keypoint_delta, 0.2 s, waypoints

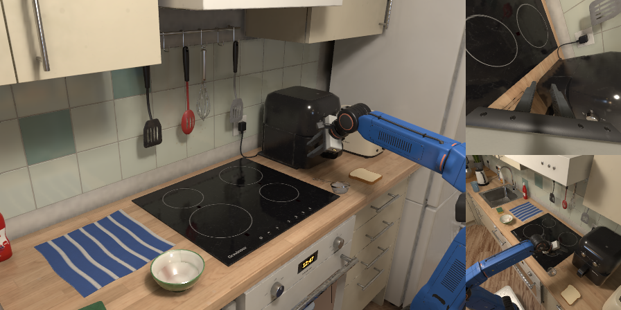R 314 575 1425, -35 68 65, 5 -68 73, 38. Camera 717, 1 39 92, 100 -1 0

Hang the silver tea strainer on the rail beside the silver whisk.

R518513501496508479527529488
